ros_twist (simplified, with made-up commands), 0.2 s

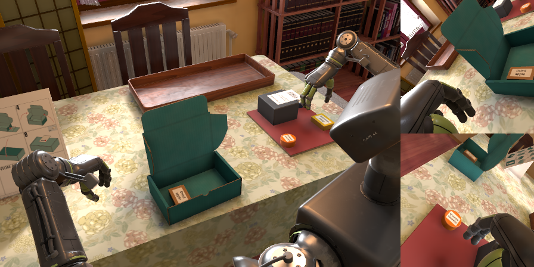R 453 -455 879, 0 1 -100, 27 96 1, 71, tips 15 4 124, 24 89 125, 6 90 125, -10 40 66, -21 39 59. L 525 340 927, 9 -15 -99, -54 83 -17, 28, tips 15 -26 124, 24 -69 125, 6 -68 125, -10 -40 66, -21 -39 59. Base. Camera -143 529 1544, 64 -50 -58, -63 -77 -5

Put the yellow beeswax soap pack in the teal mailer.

right_twist: {linear: {x: -0.016, y: -0.219, z: -0.001}, angular: {x: 0.00, y: 0.00, z: 0.00}}
right_gripper: {position: 0.070}
right_thumb: {thumb_x: 0.000, thumb_y: 0.000, thumb_z: 0.000}
right_index: {index_x: 0.000, index_y: 0.000, index_z: 0.000}
right_middle: {middle_x: 0.000, middle_y: 0.000, middle_z: 0.000}
right_ring: {ring_x: 0.000, ring_y: 0.000, ring_z: 0.000}
right_little: {little_x: 0.000, little_y: 0.000, little_z: 0.000}
left_twist: {linear: {x: 0.001, y: -0.002, z: 0.000}, angular: {x: 0.00, y: 0.00, z: 0.00}}
left_gripper: {position: 0.028}
left_thumb: {thumb_x: 0.000, thumb_y: 0.000, thumb_z: 0.000}
left_index: {index_x: 0.000, index_y: 0.000, index_z: 0.000}
left_middle: {middle_x: 0.000, middle_y: 0.000, middle_z: 0.000}
left_ring: {ring_x: 0.000, ring_y: 0.000, ring_z: 0.000}
left_little: {little_x: 0.000, little_y: 0.000, little_z: 0.000}
cmd_vel: {linear: {x: 0.000, y: 0.000}, angular: {z: 0.00}}
